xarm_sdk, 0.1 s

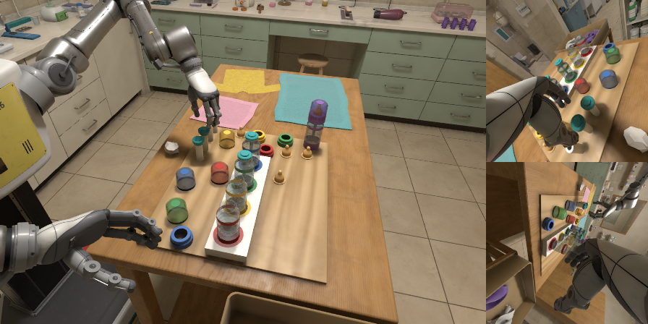R 618 -150 1053, 90 10 -42, -18 97 -16, 78, tips 11 4 134, 25 98 136, 6 98 135, -11 99 131. L 487 374 994, 0 1 -100, -89 46 0, 60, tips 12 -12 134, 26 -88 135, 6 -89 135, -11 -44 71. Base. Camera 859 -357 1499, -24 73 -64, 94 33 2
right.set_servo_cartesian([617.6, -150.1, 1052.8, -159.6, 63.3, -151.0])
right.set_gripper_position(638)
right.move_thumb(11.0, 4.2, 133.9)
right.move_index(24.6, 98.1, 135.5)
right.move_middle(6.4, 98.4, 135.3)
right.move_ring(-11.2, 98.8, 131.3)
left.set_servo_cartesian([487.0, 373.6, 994.3, 180.0, 0.3, -117.2])
left.set_gripper_position(492)
left.move_thumb(12.3, -12.3, 133.8)
left.move_index(25.7, -88.5, 135.2)
left.move_middle(6.4, -88.8, 135.4)
left.move_ring(-10.6, -43.8, 71.2)
base.move(0.0, 0.0, 0.0)

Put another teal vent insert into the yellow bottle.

right.set_servo_cartesian([619.3, -149.2, 1052.0, -159.6, 63.2, -151.0])
right.set_gripper_position(636)
right.move_thumb(11.4, 3.8, 133.9)
right.move_index(24.5, 97.4, 135.6)
right.move_middle(6.4, 97.6, 135.3)
right.move_ring(-11.3, 99.1, 131.3)
left.set_servo_cartesian([486.7, 375.3, 989.3, 179.8, 0.2, -117.2])
left.set_gripper_position(494)
left.move_thumb(11.9, -12.2, 133.8)
left.move_ring(-10.6, -43.8, 71.4)
base.move(0.1, 0.0, 0.0)
